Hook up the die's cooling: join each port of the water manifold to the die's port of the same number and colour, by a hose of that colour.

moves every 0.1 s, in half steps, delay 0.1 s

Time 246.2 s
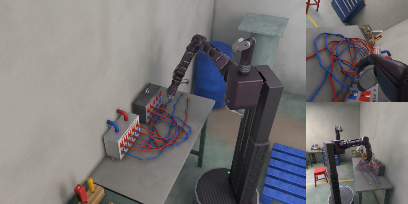C539 R522837676478597510462501407026t513520604i520558605m505558605r492534555l482533550e571737705

R481492523502514515500
R475488536502518521500e547528532
R472486548504524525500e561536537
R474486558504530525500
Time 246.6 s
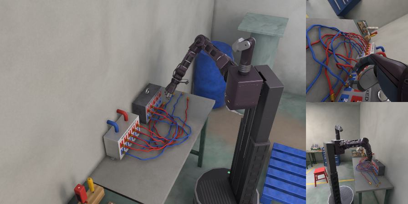C539 R517835681469594513454497412026t513520604i520558605m505558605r492534555l482533550e576741709

R482490564504532522500
R492494568504534520500
R503502565502534515500e597590524
R514512556498534509500e600608513
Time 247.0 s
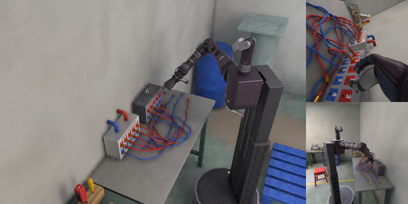C539 R514834695460588523436491424026t513520604i520558605m505558605r492534555l482533550e592751716

R523522543492528503500e593612499
R529530527489522500500e584610485
R531534507484516499500e572612471
R529534489480510501500e562608462
